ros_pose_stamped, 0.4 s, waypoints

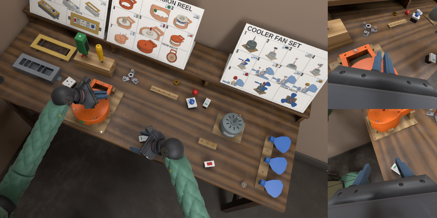R 670 -24 101, 7 72 -69, 99 -11 -1, 72. L 803 210 100, 64 -46 -62, -59 -81 0, 8. Base. Camera 350 -184 1201, 42 10 -90, 41 -91 9
right_pose: {position: {x: 0.6703, y: -0.0240, z: 0.1010}, orientation: {x: -0.685, y: -0.613, z: -0.292, w: 0.265}}
right_gripper: {position: 0.0716}
left_pose: {position: {x: 0.8029, y: 0.2103, z: 0.1002}, orientation: {x: 0.855, y: -0.279, z: 0.416, w: 0.134}}
left_gripper: {position: 0.0077}
base: {forward: 0.0000, left: 0.0000, turn_left: 0.000}

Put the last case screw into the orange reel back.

right_pose: {position: {x: 0.6703, y: -0.0238, z: 0.1010}, orientation: {x: -0.685, y: -0.613, z: -0.292, w: 0.265}}
left_pose: {position: {x: 0.8027, y: 0.2118, z: 0.0815}, orientation: {x: 0.855, y: -0.279, z: 0.416, w: 0.134}}
left_gripper: {position: 0.0000}
base: {forward: -0.0001, left: 0.0000, turn_left: 0.000}
